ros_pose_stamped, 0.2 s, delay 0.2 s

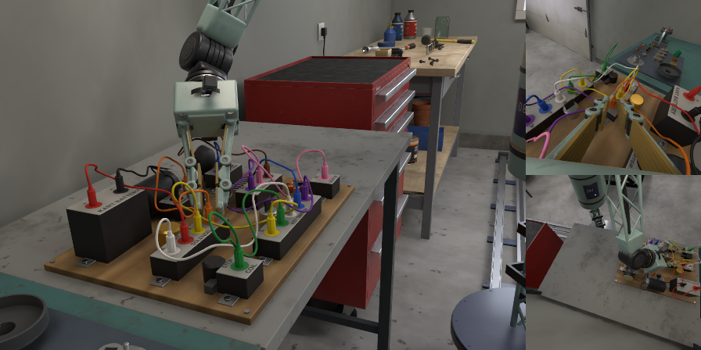R 961 261 74, 11 78 -62, 99 -12 2, 23. Base. Camera 1008 1030 397, -17 -92 -34, -98 20 -5
pose: {position: {x: 0.9611, y: 0.2609, z: 0.0736}, orientation: {x: -0.672, y: -0.597, z: -0.334, w: 0.285}}
gripper: {position: 0.0225}
base: {forward: 0.0000, left: 0.0000, turn_left: 0.000}

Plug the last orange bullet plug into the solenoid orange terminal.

pose: {position: {x: 0.9546, y: 0.2162, z: 0.1162}, orientation: {x: -0.673, y: -0.595, z: -0.335, w: 0.283}}
